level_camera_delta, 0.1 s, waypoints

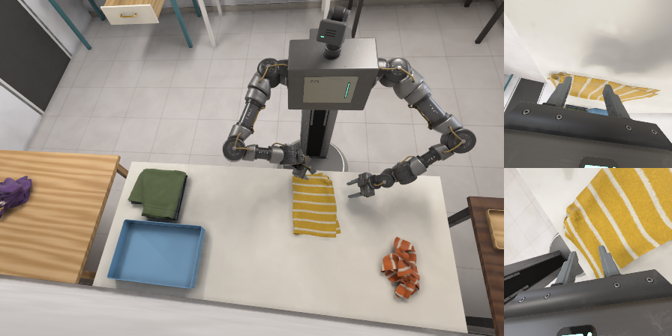R 127 1372 597, 37 93 -4, -46 14 -88, 39. L 336 1413 516, -66 75 3, -4 1 -100, 59. Base. Camera 2270, -11 90 43, 99 12 0

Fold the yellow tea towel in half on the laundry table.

R524506501498494504498 L493502471500502496494 B500500500
